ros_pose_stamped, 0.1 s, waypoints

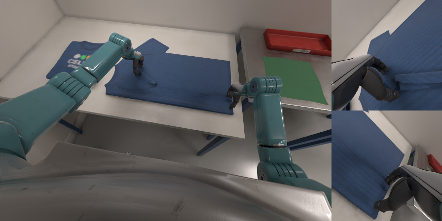R 514 -245 34, -16 0 -99, 99 0 -16, 64, tips 15 7 124, 21 86 125, 4 86 125. L 634 260 34, -16 0 -99, -99 0 16, 63, tips 15 -7 124, 21 -86 125, 4 -86 125. Base. Camera 123 11 585, 45 8 -89, 18 -98 0
right_pose: {position: {x: 0.5143, y: -0.2451, z: 0.0335}, orientation: {x: -0.704, y: -0.706, z: 0.056, w: 0.057}}
right_gripper: {position: 0.0637}
right_thumb: {thumb_x: 0.0154, thumb_y: 0.0071, thumb_z: 0.1242}
right_index: {index_x: 0.0207, index_y: 0.0859, index_z: 0.1252}
right_middle: {middle_x: 0.0042, middle_y: 0.0857, middle_z: 0.1251}
left_pose: {position: {x: 0.6336, y: 0.2603, z: 0.0341}, orientation: {x: 0.704, y: -0.705, z: -0.056, w: 0.056}}
left_gripper: {position: 0.0633}
left_thumb: {thumb_x: 0.0152, thumb_y: -0.0073, thumb_z: 0.1240}
left_index: {index_x: 0.0212, index_y: -0.0856, index_z: 0.1252}
left_middle: {middle_x: 0.0042, middle_y: -0.0856, middle_z: 0.1251}
base: {forward: 0.0000, left: 0.0000, turn_left: 0.000}

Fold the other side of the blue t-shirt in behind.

right_pose: {position: {x: 0.5171, y: -0.2452, z: 0.0336}, orientation: {x: -0.704, y: -0.707, z: 0.051, w: 0.049}}
right_gripper: {position: 0.0640}
right_thumb: {thumb_x: 0.0153, thumb_y: 0.0079, thumb_z: 0.1244}
right_index: {index_x: 0.0205, index_y: 0.0865, index_z: 0.1250}
right_middle: {middle_x: 0.0043, middle_y: 0.0856, middle_z: 0.1254}
left_pose: {position: {x: 0.6364, y: 0.2603, z: 0.0341}, orientation: {x: 0.705, y: -0.705, z: -0.055, w: 0.056}}
left_gripper: {position: 0.0623}
left_thumb: {thumb_x: 0.0153, thumb_y: -0.0079, thumb_z: 0.1241}
left_index: {index_x: 0.0209, index_y: -0.0858, index_z: 0.1249}
left_middle: {middle_x: 0.0044, middle_y: -0.0860, middle_z: 0.1251}
base: {forward: 0.0003, left: 0.0000, turn_left: 0.000}
